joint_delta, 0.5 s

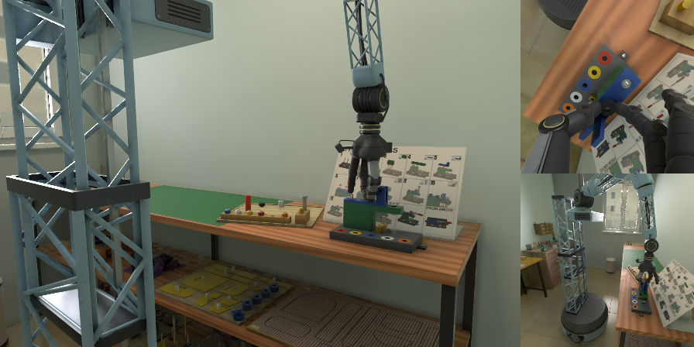R joints 32 70 7 97 -27 15 -43, 628 -285 136, 0 0 -100, 77 63 0, 19, tips 0 -21 175, 30 99 175, 0 21 177, -30 97 175. Torso joints 893. Base. Camera -396 -732 332, 76 64 -12, 65 -76 -1

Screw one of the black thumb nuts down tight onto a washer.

R480496475500583495614485t500529485i500495502m500455474r500497501 B500500500
